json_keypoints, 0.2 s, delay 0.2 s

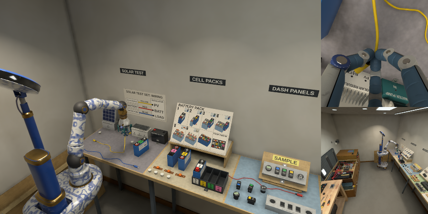R 498 -76 141, 0 0 -100, 7 100 0, 1, tips 0 -9 147, 7 6 147, -5 5 147. Base. Camera -690 -1102 1114, 78 45 -44, 48 -88 -6
{"arm": {"points": [497.4, -76.1, 260.5, 497.0, -86.6, 140.6, 498.4, -66.1, 140.5], "thumb": [0.0, -9.0, 147.5], "index": [7.2, 5.6, 147.4], "middle": [-4.6, 4.9, 146.8]}, "base": [0.0, 0.0, 0.000]}

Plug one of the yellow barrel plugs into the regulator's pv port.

{"arm": {"points": [553.7, -46.5, 216.0, 556.4, -56.6, 96.1, 552.8, -36.9, 96.0], "thumb": [0.0, 3.0, 141.2], "index": [-5.3, -2.9, 139.0], "middle": [6.7, -3.3, 139.0]}, "base": [0.1, 0.1, 0.000]}
